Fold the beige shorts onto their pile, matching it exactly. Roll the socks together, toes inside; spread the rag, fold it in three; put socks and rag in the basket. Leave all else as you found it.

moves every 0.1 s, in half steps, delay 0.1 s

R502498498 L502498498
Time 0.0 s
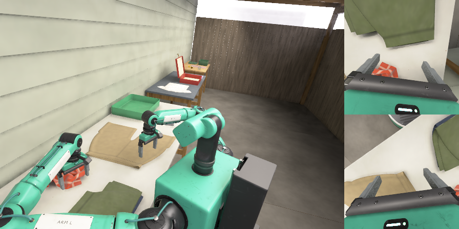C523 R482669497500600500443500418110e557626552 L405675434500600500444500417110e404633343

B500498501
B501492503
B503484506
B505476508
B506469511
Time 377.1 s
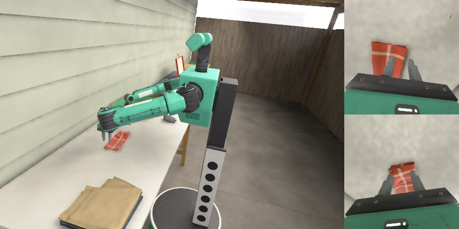C523 R422693619496596473599500485038e502618682 L403696558500600500401500515034e437612477

R476500476520500498496 L500516500e499504514
R476506476518500499500 L498518500
R478510480518500499500 L498516498
R483514483518500497500 L502516500
R487520487518500497500 L502514500
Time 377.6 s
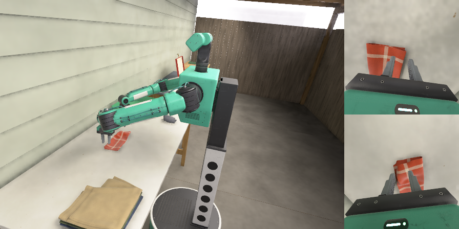C523 R416695614498599489599500485034e491617671 L402701558500600500401500515034e437613478

R491524491516500499500 L502514500
R496528494512500499500e477504468 L502512500
R500530496508500499500 L502512500
R500530498 L502510500
R502526498 L502508500
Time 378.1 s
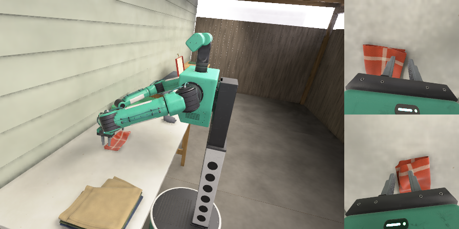C523 R414702612500600500599500485034e486619665 L402705558500600500401500515034e438616480

R502520500 L502504500
R504512500
hold
hold
L502498500
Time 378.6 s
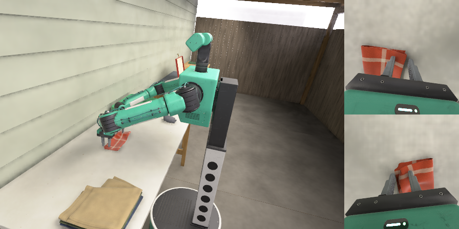C523 R414706612500600500599500485034e487621664 L402706558500600500401500515034e438616480

hold
hold
R500498500
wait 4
R502500500 L502500500
L502502498
R502502500
L502502500
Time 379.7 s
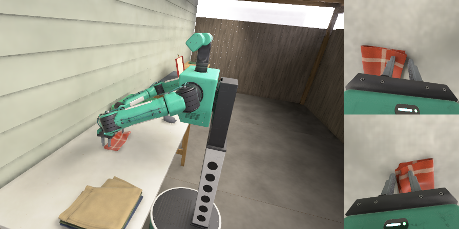C523 R414707612500600500599500485034e486621664 L402707558500600500401500515034e438616480

R502502500
L504502500
R502500500
R502500500
hold
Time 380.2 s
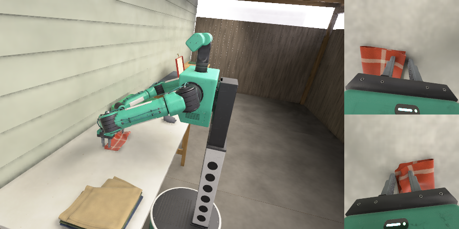C523 R414707612500600500599500485034e486621663 L402707558500600500401500515034e438617480

hold
hold
R504500500500500500494 L504500500500500500495
R506500500500500500489 L504502500500500500489
R508500499 L506502500
R506498500500500500494 L506500500500500500495
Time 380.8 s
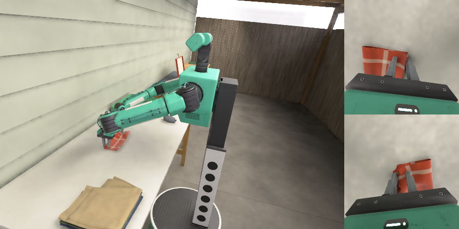C523 R414708612500600500599500485023e487622664 L402708558500600500401500515023e438617480

R506500500 L508498497
R506498500500500500495 L506498498500500500495
R506498498 L506500498
R506498500500500502497 L506500500500500500496
R508500499 L506500500
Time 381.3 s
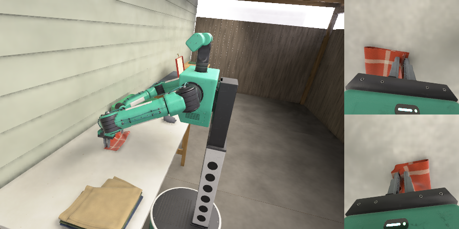C523 R415708612500600500599500485009e487622664 L403708558500600500401500515008e438617479

R508500499500500500495 L506498500500500500495
R506500500500500498495 L508498497
R504506502
L502500500
R504504502
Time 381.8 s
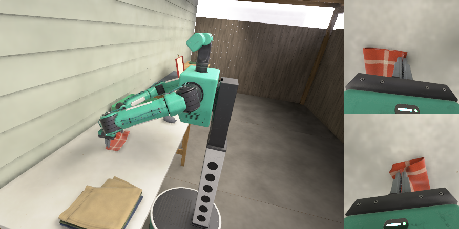C523 R416707611500600500599500485003e488622665 L405708558501600500401501515003e438617479

R504504502500500500490
hold
hold
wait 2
R506500502 L504494500
R508494501 L506488500500502502500
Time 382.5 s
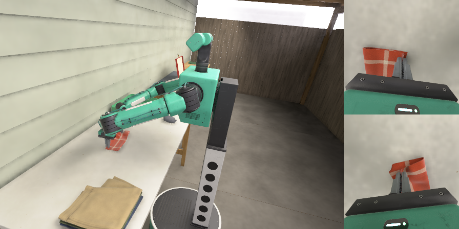C523 R416707611500600500599500485003e488622665 L405708558501600500401501515003e438617479

R510488501 L508480499
R510480499 L510474497
R512474497 L514470497
R514470497 L516468497
R516470499502502500500 L518468497
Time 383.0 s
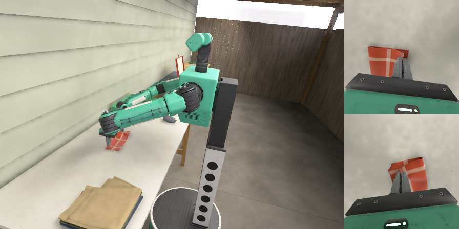C523 R419703611500600500599500485003e489620668 L407702557500600500401500516003e438614476

R518470499 L520466496
R522470496500500500500 L524466494
R524470498 L528468494
R526472500 L529470492
R526474498 L532474493e497484488
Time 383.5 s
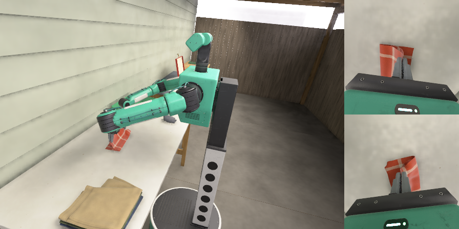C523 R423695611499600500599501484003e491617673 L412694556499600500401499516003e437611471

R526478498 L532478493
R526480498 L532484493
R526484498e505490510 L530486494
R524486498 L528488496
R520490498 L522490496
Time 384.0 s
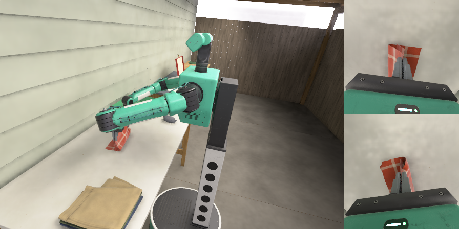C523 R430690611500600500599500484003e494614677 L420689555499600500401499516003e437608467

R514492497 L518494497
R508496499
L504498498
R502498500
hold
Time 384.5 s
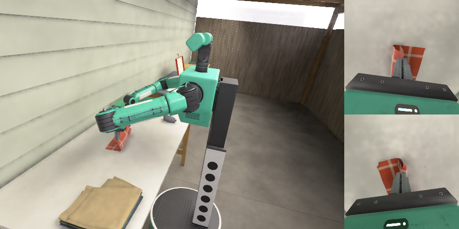C523 R432689610500600500599500484003e494614678 L423688554500600500401500516003e437608466

hold
R506498498 L506494500
R512500497 L508492499
R516502499 L510490499
R516502499 L512492497
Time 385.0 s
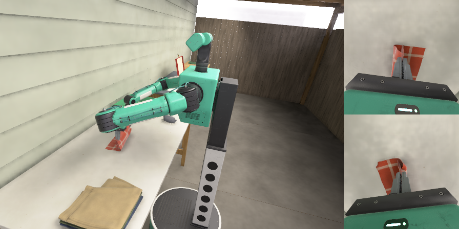C523 R434690610500600500599500485003e495614678 L424687554500600500401500516003e437607466

R514504499 L512492497
R514506497 L512494497
R514506497 L512496499
R510504497 L510496499
R502504500498498498500 L502500500500500498500
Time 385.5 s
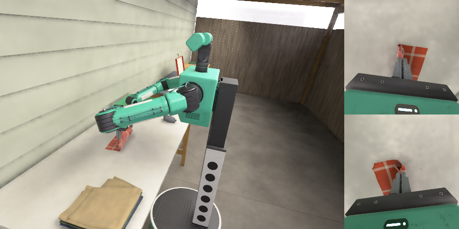C523 R436691610500600500599500484003e496615679 L426686554500600500401500516003e438607465

R494504500498498496500 L492502501500500496500
R490506501500500494500 L486504501500500494500
R488506501500500494500 L484506503499500492500
R486506503499500492500 L482508503499498492500
R486506503499500492500 L482508501499500492500
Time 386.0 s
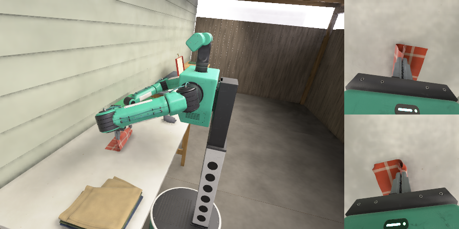C523 R434693610505600499599495485003e494616676 L423688554506600499401506515003e437608467

R484508501499500492500 L480508502499500492500
R482508501499500492500 L480510502499500490500
R482508501499500490500 L478514504497500490500
R480508504499500490500 L478516504497500492500
R480510504499500490500 L478518504497500492500
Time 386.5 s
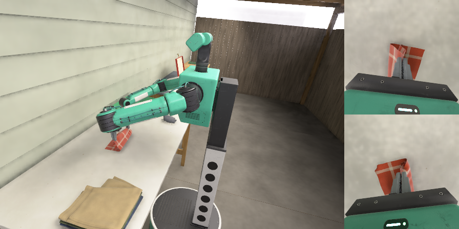C523 R428696611514599498598486485003e490617671 L417692555514599498402514515003e437610472

R480510502497500490500 L480518504499500490500
R482512503499500490500 L480518502499500490500
R482512503499500492500 L482518501499500492500
R484512501499500492500 L482520501500500494500
R484514501499500492500 L484522501500500494500
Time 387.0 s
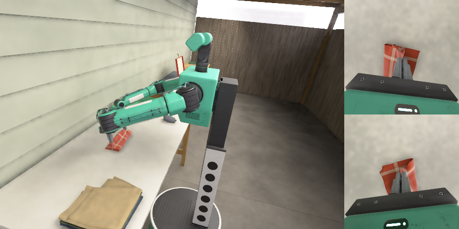C523 R423699612523597497596477485003e486619664 L411697556522597497404522515003e437614478

R486514503500500494500 L486520503498500494500
R488514503500500496500 L486520501
R490514501 L488518503500500498500e500506526
R492516501500500498500 L490518501500500498500
R494514500 L490516501
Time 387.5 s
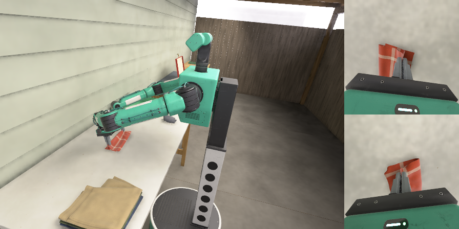C523 R420704612527596496595473486003e483621658 L407703557526596496405526515003e437616484

R494512500 L492516501
R494510500500500500500 L492514501500500500500
R496508502 L496512500
R498504500
R500502500500500500500
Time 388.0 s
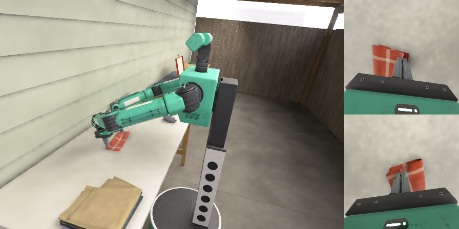C523 R418706612527596496595473486003e482622655 L405706557526596496405527515003e438618487

R502502500 L500498500
L500498500500500498500
hold
hold
R498500500500500504510e496494498 L498498500500500504510
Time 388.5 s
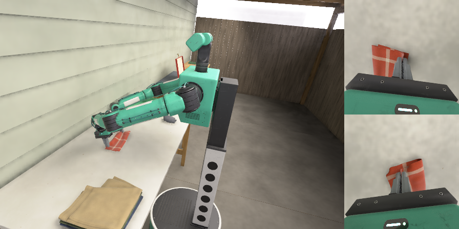C523 R418707612527596496595472486003e482622655 L405706557527596496405528515003e438619488

R494498500501500510533 L494498500501500510524
R486496503504500520500 L490498501503500518500
R480494504504500528500 L488498501504500524500
R476494506505500534500 L486498501504500528500
R477496508505500534500 L484498503504500528500
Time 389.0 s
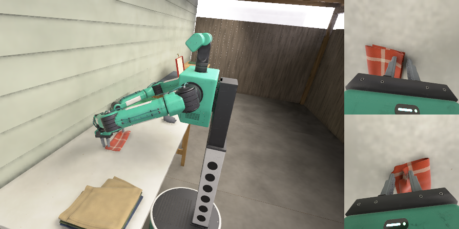C523 R413706613509600499598491485036e484620661 L402707557511599498402511515027e438617483

R477498510505500532500 L482498503504500528500
R475500510504500528500 L480498504504500528500e497488490
R475500510504500520500 L480498504504500522500
R477498510501500514500 L482494501503500514500
R479492510 L486490501
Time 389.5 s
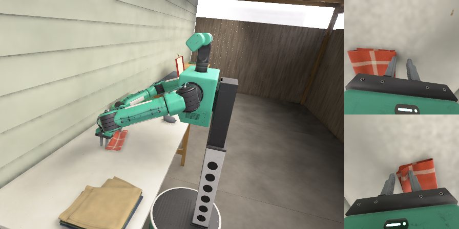C523 R406706616487599502598513485036e487620665 L397706558490600501402490515027e437615480

R481482508 L488480501
R488464505499500492500 L490464497500500494500
R500448502499500486500 L495446492499500490500
R516434495497500482500e484468499 L505428490497500486500
R531430489497500482500e489462509 L517422487497500486500
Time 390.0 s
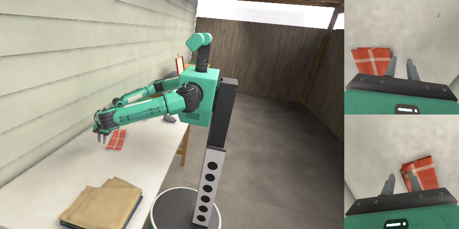C523 R405696617495600500599505485036e484615665 L395696557496600501401496515027e436610478

R541436489499500488500e497470516 L527424488
R543450488 L533438489
R529470492 L524462494
L510486497
L502498500500500498500
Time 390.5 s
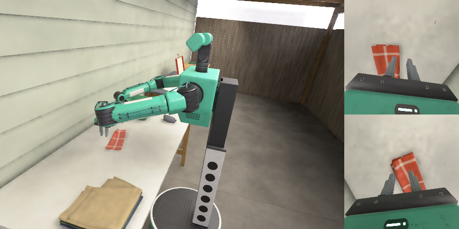C523 R412686615500600500599500485036e486610670 L400683555499600500401499515027e435604472

hold
R504498498
hold
hold
hold
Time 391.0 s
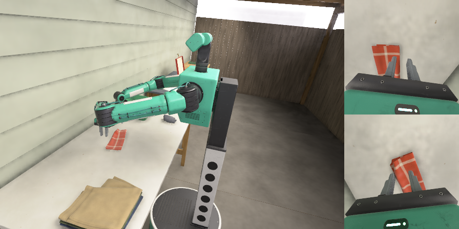C523 R412686615500600500599500485036e486610670 L400683555500600500401500515027e435604472

R508498505500504500506
R519498510500508502512
R528496518500512504500 L502498500
R534496521498514504506
R538496523498516504500
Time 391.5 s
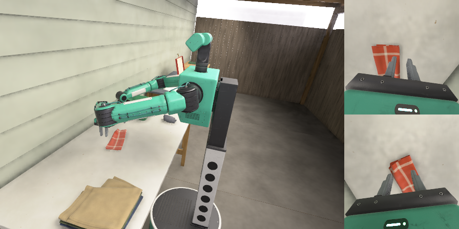C523 R417686618498600500597502477054e490610675 L400683555500600500401500515027e435604472

R542496525498518504506
R546494528500520504500
R549494530500522504506
R553494534498524504500
R557494535498526504505
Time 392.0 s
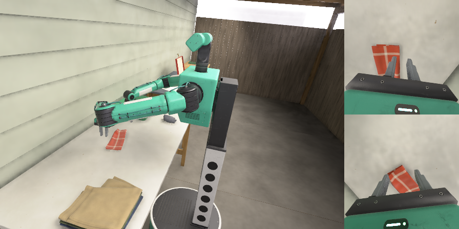C523 R428685626494600500591506459066e502610686 L400683555500600500401500515027e435604473

R559492539498526504500
R561492539498528506506
R566490543498528506500e562488541
R568490545500530506506e568484543
R568486547500530506500e572482540
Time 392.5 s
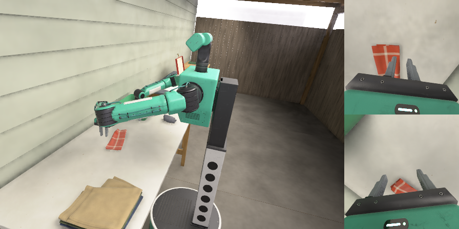C523 R445683637488599501577510437083e519608698 L400683555500600500401500515027e435604473

R570486548498530506506
R572482550498530506500
R575480554498532506506
R575478554498532506500
R575476556497532506506
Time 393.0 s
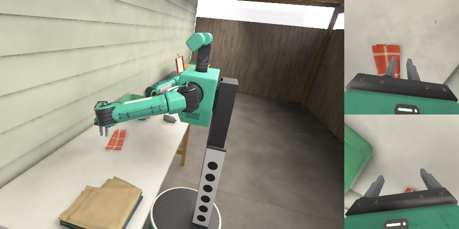C523 R463678651483598504556513418095e543602707 L400683555500600500401500515027e435604473

R573474556495532506500
R575474558495532506506
R573474556495530508500
R573478554495528508503
R571482554495530508500
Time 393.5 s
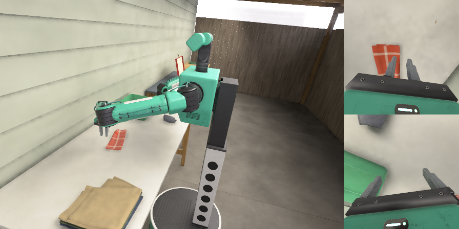C523 R482672667477597505530511405110e571589711 L400683555500600500401500515027e435604473

R569488553495528506500
R564494549495528506500
R562500547495528506500
R558508541495526506500
R555514538495524506500e549470482
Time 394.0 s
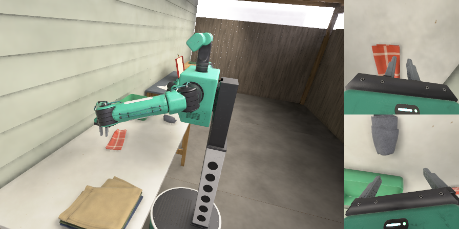C523 R499672680472596506504507400110e591575707 L400683555500600500401500515027e435604473

R549522534497522506500e541476487
R545528530497522506500e529482490
R542532525497520506500e517486493
R538536521496518504500e510494495
R534536517498512504500
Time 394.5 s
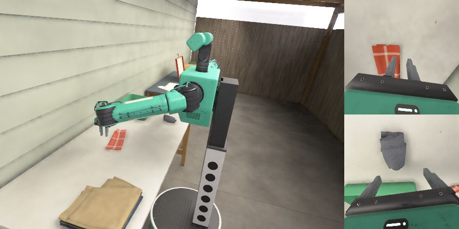C523 R510680688468595508485503401110e599570704 L400683555500600500401500515027e435604473

R529534514498508502500
R523530510498506502500
R519526507498506502500
R512514503500504502500
R504502500
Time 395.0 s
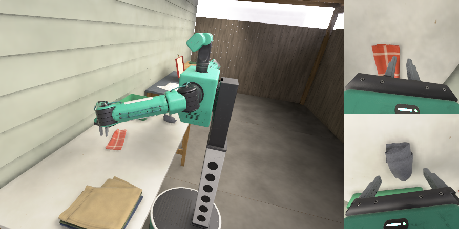C523 R516688691467594508479501402110e599570704 L400683555500600500401500515027e435604473

hold
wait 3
R500498496
hold
R502498496
hold
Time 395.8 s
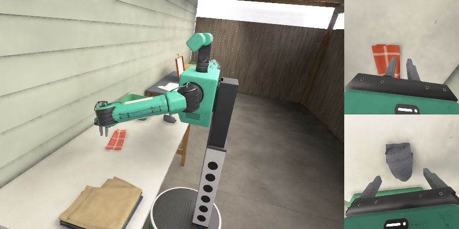C523 R516688691467594509479502402110e599571704 L400683555500600500401500515027e435604473

hold
R500504498
R500510500
R498518502
R498522504
R498528504
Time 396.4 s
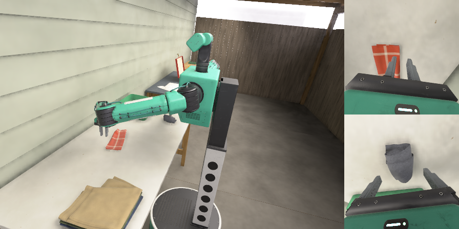C523 R515691691467594509479502402110e596573705 L400683555500600500401500515027e435604473

R498530502
R496532502
R494534502
R496534502
R496532498
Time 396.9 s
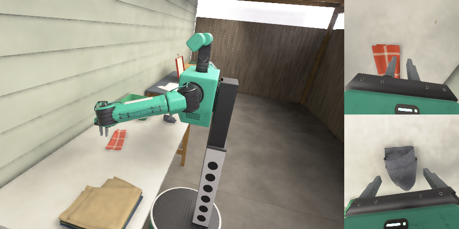C523 R514700693467594509479502402110e590578707 L400683555500600500401500515027e435604473

R496528498
R498526498
R498522500
R498514498
R500506498
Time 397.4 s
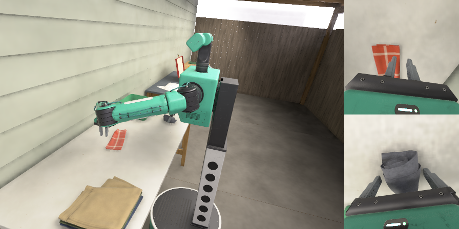C523 R512707693467594509479502402110e586582708 L400683555500600500401500515027e435604473

hold
R502498498
hold
R502498498500498500485
hold
R502500498
